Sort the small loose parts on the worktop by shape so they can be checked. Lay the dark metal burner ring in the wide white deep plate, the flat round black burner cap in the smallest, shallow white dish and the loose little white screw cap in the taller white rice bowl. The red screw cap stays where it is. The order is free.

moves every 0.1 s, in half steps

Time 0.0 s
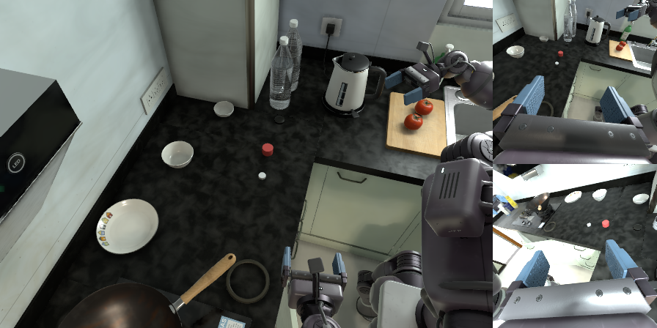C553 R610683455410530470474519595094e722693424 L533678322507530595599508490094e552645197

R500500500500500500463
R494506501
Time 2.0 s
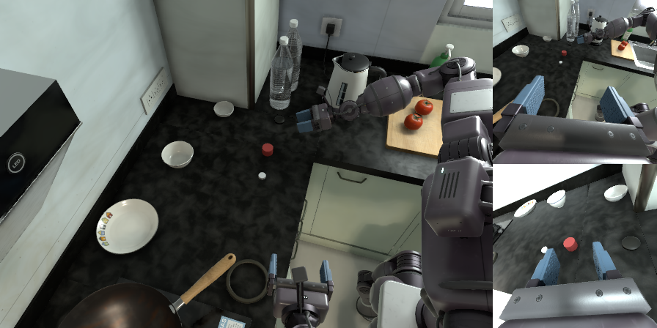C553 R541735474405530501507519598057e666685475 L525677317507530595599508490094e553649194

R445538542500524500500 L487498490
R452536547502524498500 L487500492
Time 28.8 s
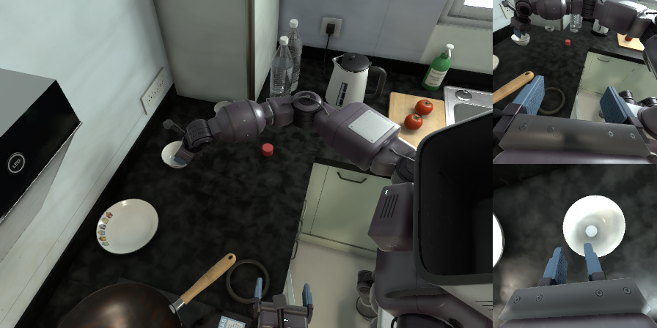C553 R440740436451586516532501595031e544700454 L518699313508530595599508490094e542712191

R563496403501482508500
R563498403499480508500e527492527
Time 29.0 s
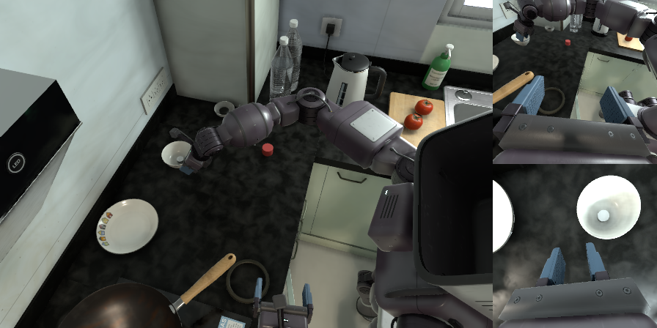C553 R447739427447584514526501597037e548700458 L518699313508530595599508490094e542712191

R561500402499480508500e522492521
R562502400499480508500
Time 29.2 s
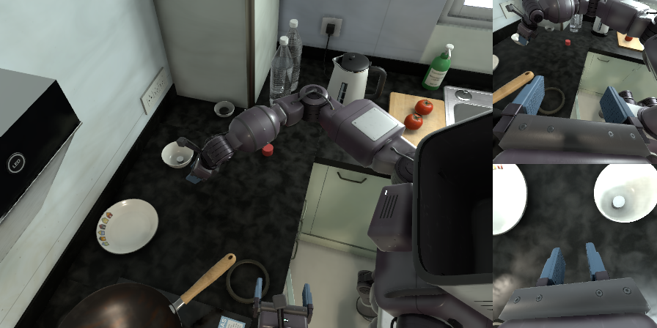C553 R453739417444582510519501598037e550699460 L518699313508530595599507490094e541712191

R562504400499480508500
R564506401499480508500
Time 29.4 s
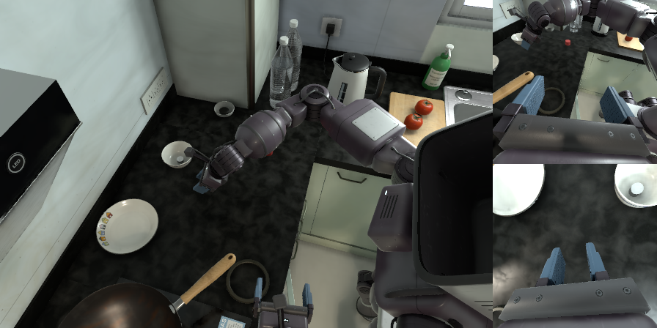C553 R459740407441580506512502599037e551699461 L518699313508530595599508490094e541712191

R562508400501478508500
R562508400501478508500
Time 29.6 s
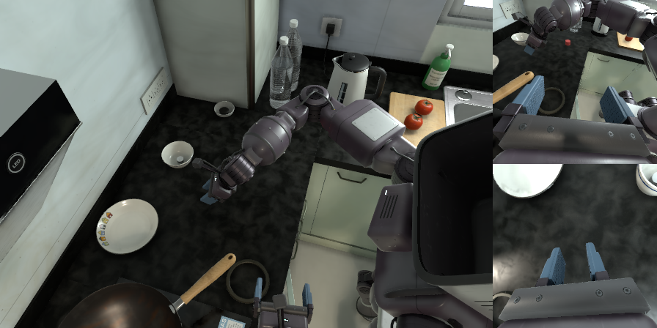C553 R465740397438579502505501600037e551700461 L518699313508530595599508490094e541712191

R561510402499480508500
R563510403499480508500e484508484
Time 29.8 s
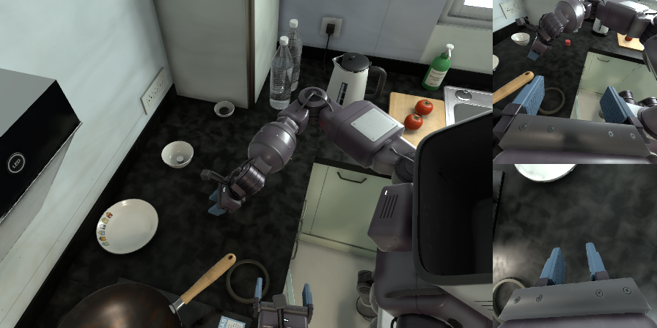C553 R472741387436577497498502600037e550701460 L518699313508530595599508490094e541712191

R563512403501480508500
R563514403501480508500
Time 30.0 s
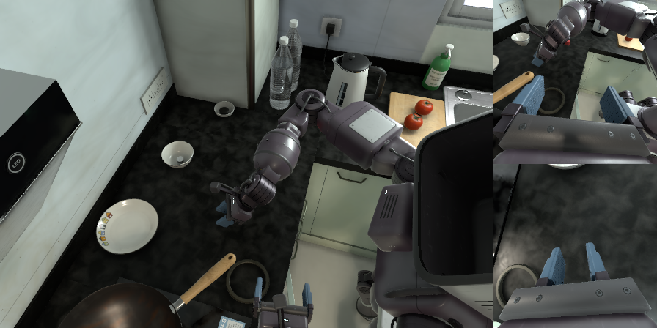C553 R478742378434575493491501600037e548702458 L518699313508530595599508490094e541712191

R561520402499480508500
R561522404499480508500
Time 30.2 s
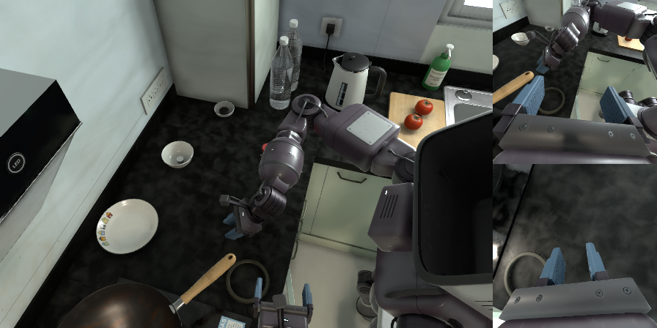C553 R484744368432573488484501599037e545705455 L518699313508530595599508490094e541712191

R559522410501484506500
R553524420502490504500
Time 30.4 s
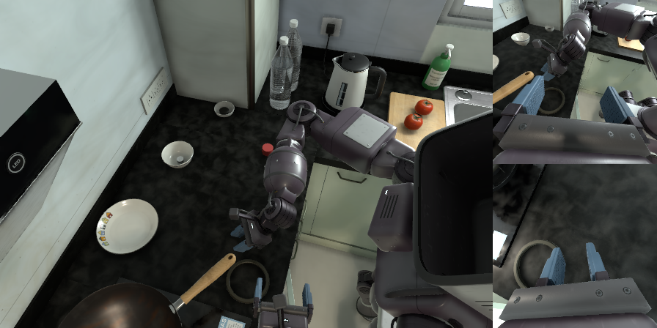C553 R490747359431571485479500598037e542708451 L518699313508530595599508490094e541712191

R539522440500494502500
R527520461
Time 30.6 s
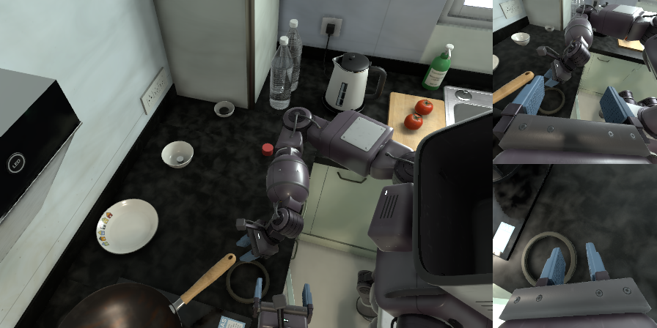C553 R494749353431571484477500597037e539711447 L518699313508530595599508490094e541712191

R512510481
hold
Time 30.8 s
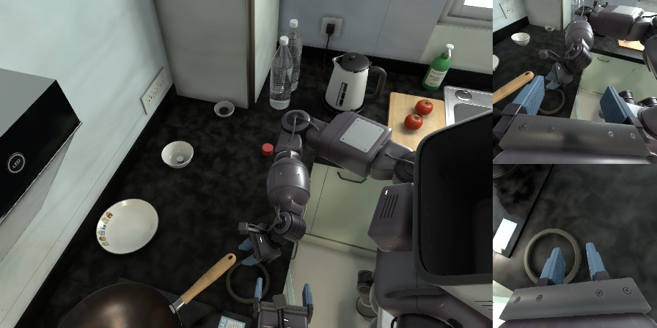C553 R495750352431571484477500597037e538712445 L518699313508530595599508490094e541712191

hold
hold
hold
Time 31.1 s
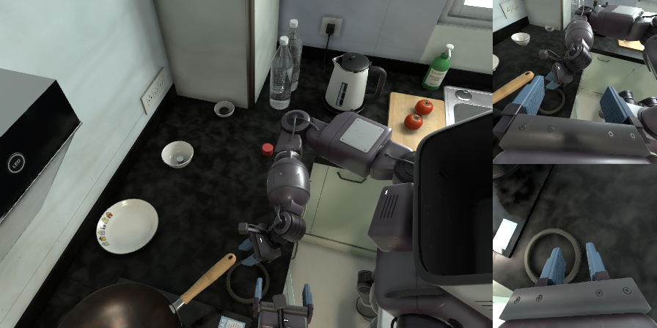C553 R495750352431571484477500597037e537712445 L518699313508530595599508490094e542712191

R488508499500498500500
R476516497500494500500
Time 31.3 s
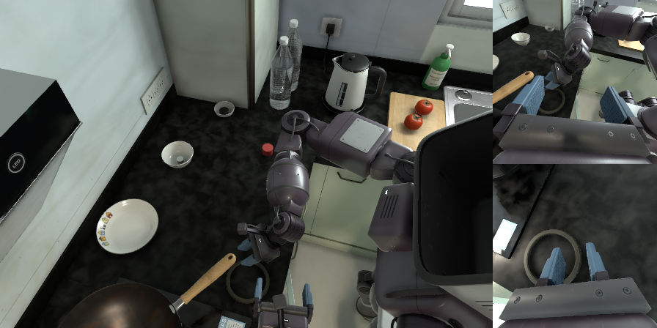C553 R493751352431571483476500597037e537712445 L518699313508530595599508490094e542712191

R474530495500490500500
R480538496500488500500
